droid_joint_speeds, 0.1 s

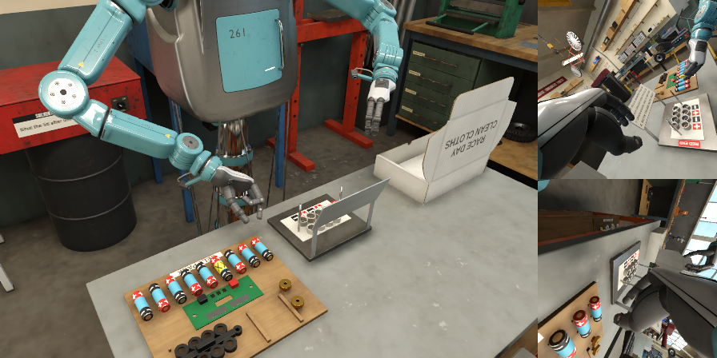R joints 17 54 -72 108 -38 -23 11, 373 -191 945, 81 -12 -57, 6 99 -12, 12, tips 15 28 125, 15 65 126, 6 44 74. L joints 30 62 -56 115 68 -22 -12, 415 164 1084, 24 -31 -92, -56 73 -39, 30, tips 15 -24 124, 24 -69 125, 6 -69 125. Torso joints 516. Base. Camera 994 -622 1557, -66 51 -55, 61 79 0

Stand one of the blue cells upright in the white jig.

[-0.16, -0.19, 0.19, -0.37, -0.29, 0.24, 0.17, 0.87, 0.000, 0.000, 0.000, 0.000, 0.000, 0.000, 0.000, 0.000, 0.000, 0.00, 0.00, 0.00, 0.00, 0.00, 0.00, 0.00, 0.69, 0.000, 0.000, 0.000, 0.000, 0.000, 0.000, 0.000, 0.000, 0.000, 0.000, 0.000, 0.000, 0.00]
